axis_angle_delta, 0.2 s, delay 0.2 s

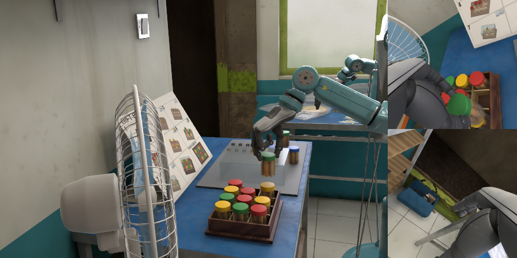R 316 -332 869, -6 0 -100, 100 0 -6, 96, tips 15 -12 123, 21 106 124, 4 106 125. L 399 557 936, 0 -1 -100, -74 -67 0, 22, tips 15 -20 124, 15 -68 125, 7 -45 62. Base. Camera 160 1509 1300, 41 -87 -28, -91 -41 -6

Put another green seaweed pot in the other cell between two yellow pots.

right position: 0.0 0.0 0.0
left position: -0.8 5.7 -1.1; rotation: 0.07 -0.02 1.00 7.3; gripper: 0.6; thumb: 0.1 -1.1 -0.2; index: 0.1 1.0 -0.2; middle: 0.0 0.0 0.0
base: 0.0 0.0 0.0
